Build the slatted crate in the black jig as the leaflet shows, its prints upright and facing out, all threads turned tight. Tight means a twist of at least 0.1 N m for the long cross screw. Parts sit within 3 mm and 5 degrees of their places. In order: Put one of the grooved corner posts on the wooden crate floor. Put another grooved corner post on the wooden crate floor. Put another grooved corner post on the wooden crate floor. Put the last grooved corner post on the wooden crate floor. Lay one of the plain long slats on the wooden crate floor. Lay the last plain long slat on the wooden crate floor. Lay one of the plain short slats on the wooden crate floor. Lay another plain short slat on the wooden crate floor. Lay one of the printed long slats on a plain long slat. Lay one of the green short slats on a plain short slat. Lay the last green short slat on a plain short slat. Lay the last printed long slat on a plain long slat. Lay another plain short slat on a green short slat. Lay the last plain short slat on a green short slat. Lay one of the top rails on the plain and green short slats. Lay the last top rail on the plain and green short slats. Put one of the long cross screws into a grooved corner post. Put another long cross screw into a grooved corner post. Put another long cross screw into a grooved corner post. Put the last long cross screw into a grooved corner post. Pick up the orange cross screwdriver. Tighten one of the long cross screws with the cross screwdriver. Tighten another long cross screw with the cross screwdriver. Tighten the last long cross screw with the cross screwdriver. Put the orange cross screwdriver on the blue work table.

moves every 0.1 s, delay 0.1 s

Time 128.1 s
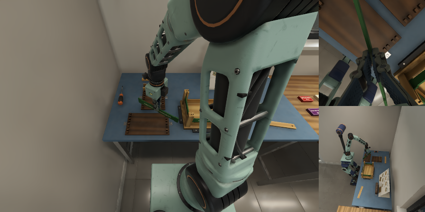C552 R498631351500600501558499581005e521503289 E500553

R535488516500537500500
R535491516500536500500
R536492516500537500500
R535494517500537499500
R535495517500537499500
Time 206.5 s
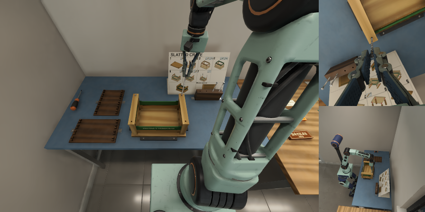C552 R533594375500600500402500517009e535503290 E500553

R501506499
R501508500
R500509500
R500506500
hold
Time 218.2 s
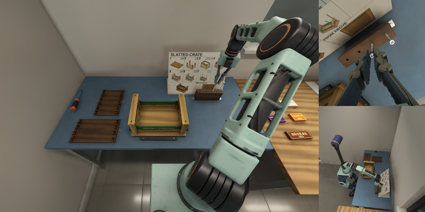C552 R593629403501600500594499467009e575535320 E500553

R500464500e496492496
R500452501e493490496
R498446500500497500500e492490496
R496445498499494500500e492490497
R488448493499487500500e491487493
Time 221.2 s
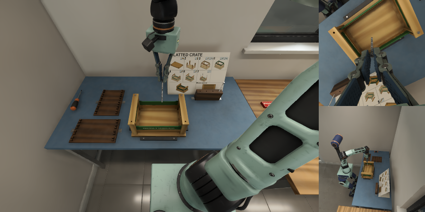C552 R500582352501600500403501523009e554503283 E500553

R462501479500466500500
R458502478500468500500
R454504475499470500500
R453507474499472501500
R459512478500480501500
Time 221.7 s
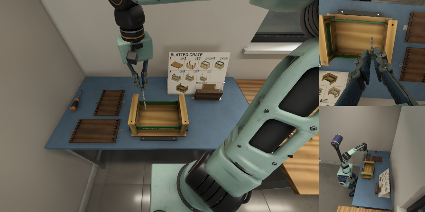C552 R479583340501600501408501462009e552506293 E500553

R467515482500489501500
R480516489500495501500
R493515496500498501500
R500510500
hold
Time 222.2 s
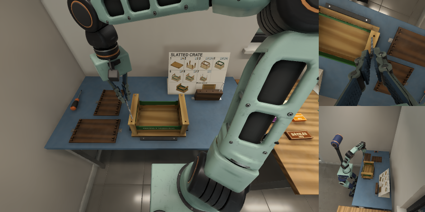C552 R464590331501600501418501443009e545508299 E500553

hold
hold
R497502499
R495504497
R496504497
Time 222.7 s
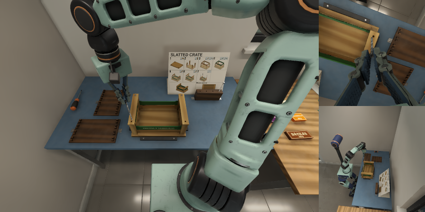C552 R463592331500600501418501443009e545508300 E500553

R498502498
R499503499
R500505500
R500506501
R501507501
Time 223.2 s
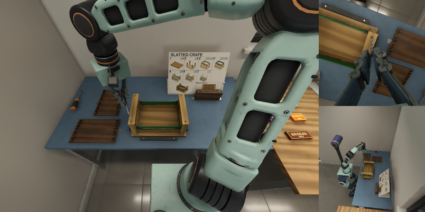C552 R463594330500600501418501443009e544508300 E500553

R500508501
R500509500
R500506500
hold
hold
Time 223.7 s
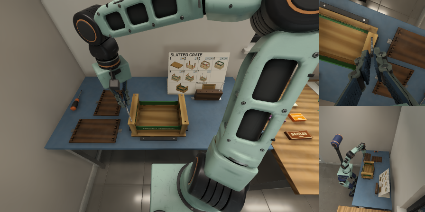C552 R462597331500600501418501443009e543509302 E500553

R501500500
R501495500
R500495499
R500497499
R500501499
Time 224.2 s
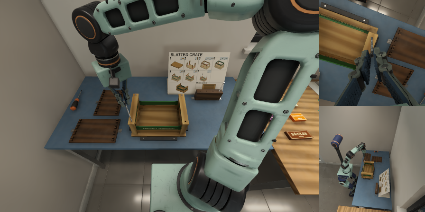C552 R463595331500600501418501443009e544508301 E500553

R501503500
R501506500
R500507500
R499505500
hold
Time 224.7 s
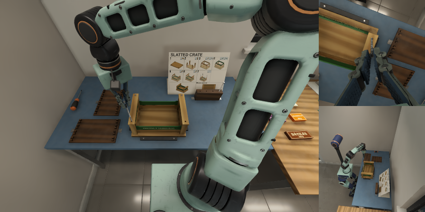C552 R463598330500600501418501443009e544509301 E500553

R500500500
hold
R500501500
R500509499
R500519499
R500528499
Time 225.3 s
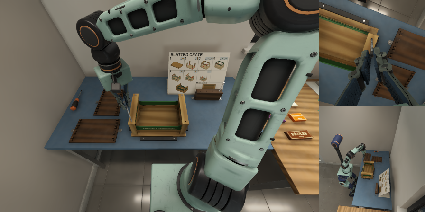C552 R463601330500600500418501443009e543509302 E500553

R500533500
R500535500
R500536500
R500535500
R500534500
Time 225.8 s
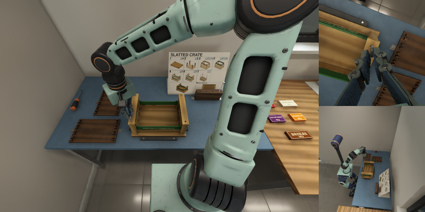C552 R463619330501600500418501443009e540512309 E500553

R500528500
R500521500
R501511500
R500503500
hold
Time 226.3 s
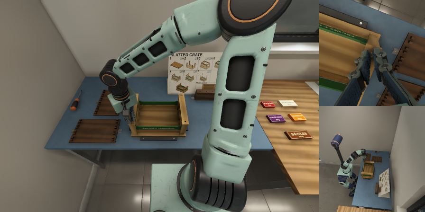C552 R462630330500600501418500443009e537516315 E500553

hold
R500502500500522500500
R500502500500545500500
R500502500500554500500
R500502500500555500500
R500502500500555499500
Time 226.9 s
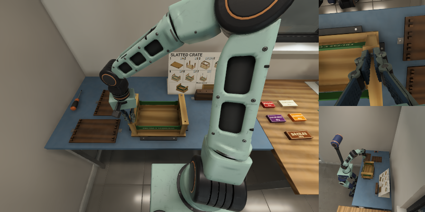C552 R462630330500600500400500491009e533512309 E500553

R500502500500555499500
R501502500500555500500
R501502500500555500500
R501501500500555499500
R501501500500555499500
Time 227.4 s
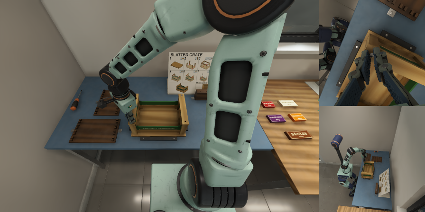C552 R462630330499600500440499580009e526507300 E500553

R501501500500555499500
R501501500500555499500
R501501500500555500500
R501501499500554500500
R501501499500556500500
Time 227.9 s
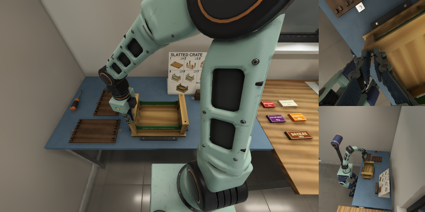C552 R462630330500600501537499593009e521505294 E500553

R501501499500555499500
R501501499500555500500
R501501499500555500500
R501501499499555500500
R500501499499554500500
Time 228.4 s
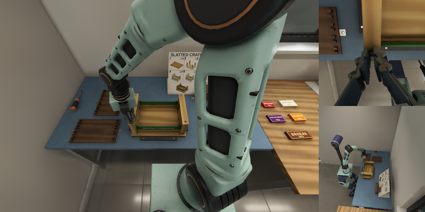C552 R463630330500600501599500516009e517504289 E500553

R500501499500554500500
R500501499500555500500
R500501499500555500500
R500501499500554500500
R500501499500555500500
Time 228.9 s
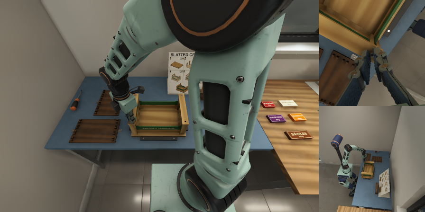C552 R463630330500600501566500425009e514504286 E500553

R500501499500555500500
R499501500500555500500
R499501500500554500500
R499501500500545500500
R499501500500534500500
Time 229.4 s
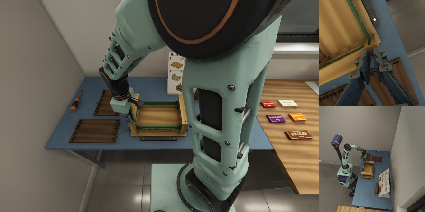C552 R463630330500600500472500404009e511504284 E500553

R500501500500518500500
R500501500500506500500
hold
hold
R500501500500500500511
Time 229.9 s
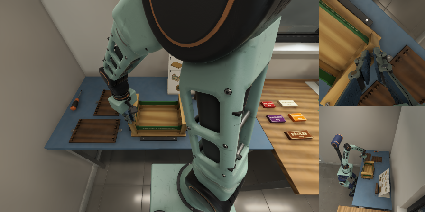C552 R463630330500600500443500418009e510504283 E500553

hold
hold
R499501500
R499499500
R502491501500499500500
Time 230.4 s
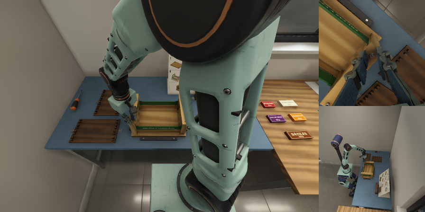C552 R463631330500600500443501418020e510504283 E500553

R508483504500498500508
R522480511500495500500
R536481519500492500500
R545486523500486500500
R548490524500480500500
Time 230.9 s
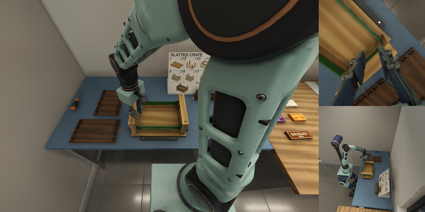C552 R474622336500600501451501413029e517502280 E500553

R549493525500476500500
R549495525500473500500
R549496525500470499500
R549497525500469499500
R550498525500468499500
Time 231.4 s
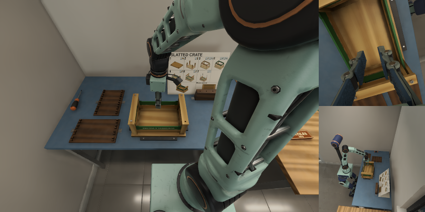C552 R501619350500600500498500400029e525500280 E500553

R549499525500468500500
R549499525501467500500
R549499525501468499500
R549499525501468499500
R549500525500467499500
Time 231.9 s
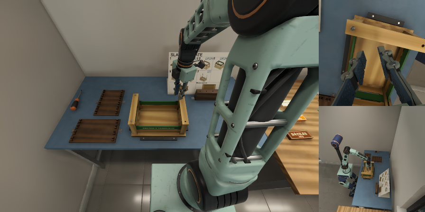C552 R527618363499600500554500416029e529502287 E500553

R549501525500467499500
R549501525501468500500
R550501525501468500500e522511522
R550500525501467499500
R549501525501468499500
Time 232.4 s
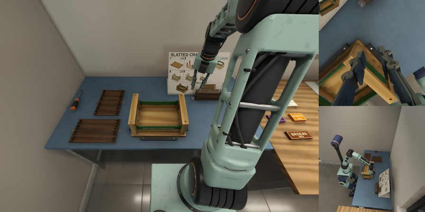C552 R554618377499600500593501462029e538507300 E500553

R548501525501468499500
R548502525501470500500
R550502526501471499500
R549502525501474499500
R548502525500477499500
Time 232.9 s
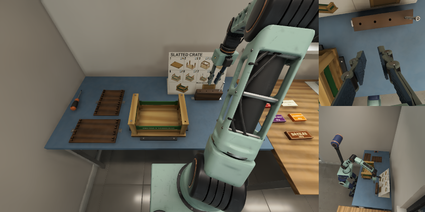C552 R581619391500600500598500518028e552517312 E500553

R547504524500483500500
R545506523501488500500
R535506517501493499500
R522506511501496499500
R510504506
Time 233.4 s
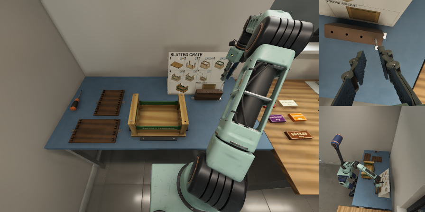C552 R603621402500600499591501542029e566533324 E500553

hold
hold
hold
R500507500
R500515500
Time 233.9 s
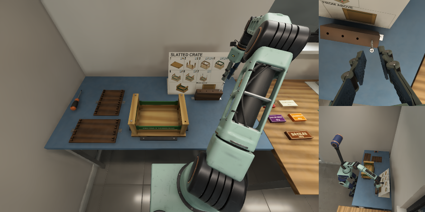C552 R605622403500600500590500543029e568536325 E500553

R499518499
R499516500
R500509500
hold
hold
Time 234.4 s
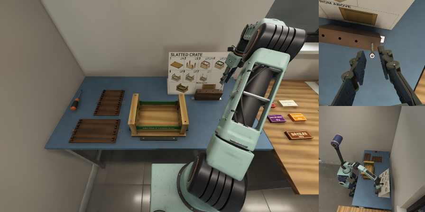C552 R605629403500600500590500543029e568537326 E500553

R500500500500500500472
R500500500
hold
hold
hold
hold
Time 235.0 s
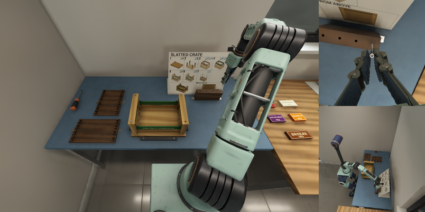C552 R605629403500600500590500543010e568537326 E500553

hold
hold
R500491500
R500480500
R500466500
R500457500500499500500
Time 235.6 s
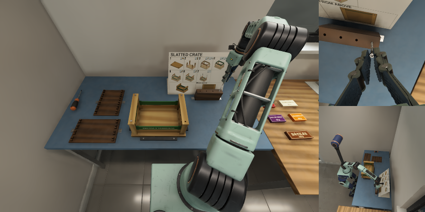C552 R605625403500600500590500543009e568536325 E500553

R500451499500498500500
R500449498500496500500
R501451494500488500500
R504454488500479500500
R506459481499472500500
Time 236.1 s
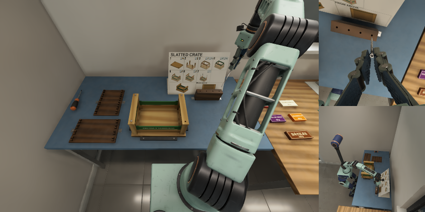C552 R605599402501600501586499551009e567532322 E500553

R507466475499469500500
R508474468500466501500
R510480461500465501500
R512486458500465500500
R512492457499464500500
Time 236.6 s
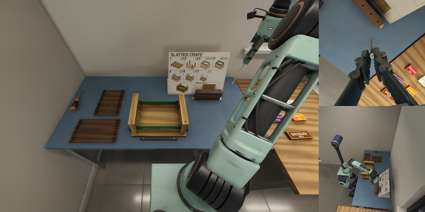C552 R609582387500600501544499590009e568521309 E500553

R512497457499465500500
R512500456499466500500
R512501455500466500500
R512503455500466500500
R512508457499471500500
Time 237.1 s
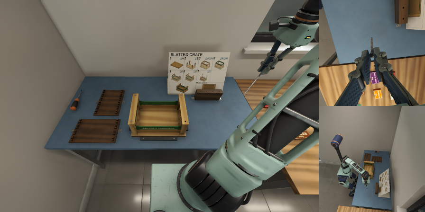C552 R616581363500600501479499598009e566509290 E500553

R511512460499477500500
R508514471499486500500
R504514485500494500500
R502510495
R501503499499499500500
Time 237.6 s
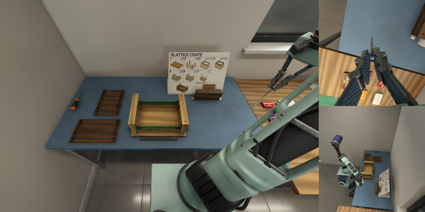C552 R621587346500600500446500584009e563505280 E500553

hold
R500500500500500500500
hold
B500502500
B499505500
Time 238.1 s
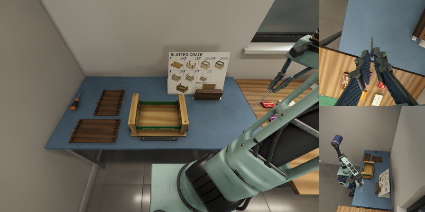C552 R621588345500600500445500584009e563505280 E500553

B499509500
R499499500 B498513500
B498516500
B497519500
B497522500
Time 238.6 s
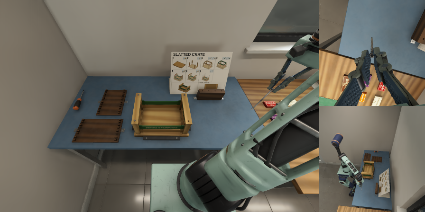C552 R621588345500600500445500584009e563505280 E500553

B497526500
B496528500
B496531500
B495533501
B495534501
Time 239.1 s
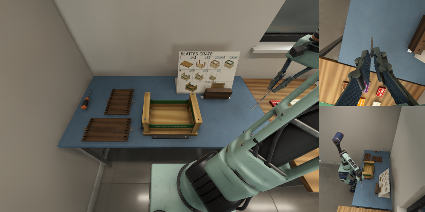C552 R621588345500600500445500584009e563505280 E500553

B495536500
B495537500
B495539500
B495539500
B495539500
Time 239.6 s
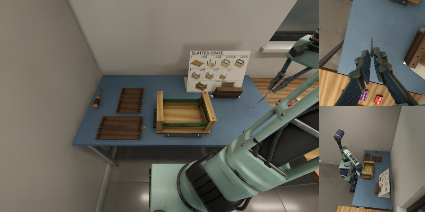C552 R621588345500600500445500584009e563505280 E500553

B495539500
B495538500
B495538500
B495537501
B495535501
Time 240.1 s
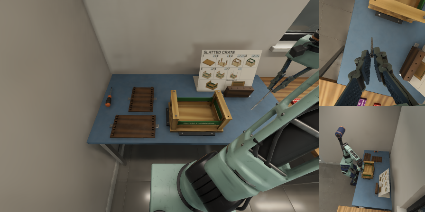C552 R621588345500600500445500584009e563505280 E500553

B495533500
B495531500
B496529500
B497526500
B497523500
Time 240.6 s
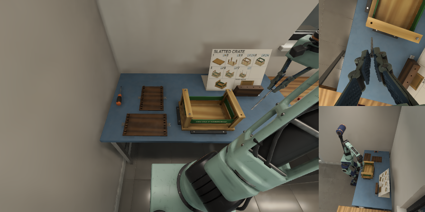C552 R621587345500600500446500584009e563505280 E500553

B497520500
B498516500
B498513500
B498510500
B499507500
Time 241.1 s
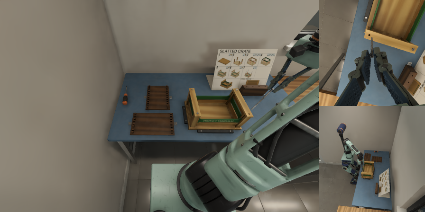C552 R621588345500600500446500584009e563505280 E500553

hold
hold
hold
hold
hold
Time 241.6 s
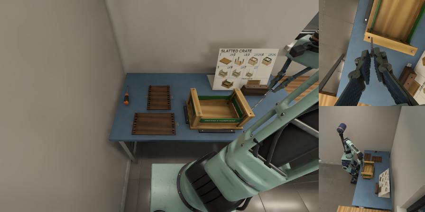C552 R621588345500600500445500584009e563505280 E500553

R503503500
R506506499
R505508499
R501508500
R499505500
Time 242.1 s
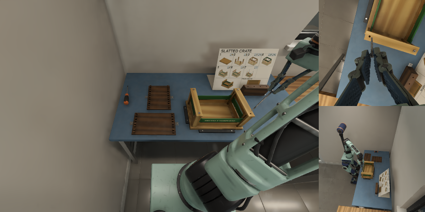C552 R623590345500600500446500584009e564506281 E500553

R500502500
hold
hold
R501502497
R501505495
R501504495
